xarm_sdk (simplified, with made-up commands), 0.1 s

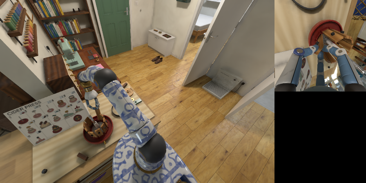R 540 138 174, -38 8 -92, -78 51 37, 10, tips 0 -13 147, 10 7 146, -11 7 146. Base. Camera 5 108 856, 55 -36 -75, -55 -83 0
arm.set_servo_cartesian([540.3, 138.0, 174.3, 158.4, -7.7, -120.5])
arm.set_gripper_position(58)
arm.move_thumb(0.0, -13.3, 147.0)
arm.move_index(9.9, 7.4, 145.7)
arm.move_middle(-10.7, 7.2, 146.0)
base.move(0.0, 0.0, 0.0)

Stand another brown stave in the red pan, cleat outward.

arm.set_servo_cartesian([544.8, 137.5, 173.0, 158.4, -7.7, -120.5])
arm.set_gripper_position(0)
arm.move_thumb(0.0, 1.4, 139.1)
arm.move_index(7.1, -1.4, 142.5)
arm.move_middle(-7.4, -2.4, 142.2)
base.move(0.0, -0.2, 0.0)
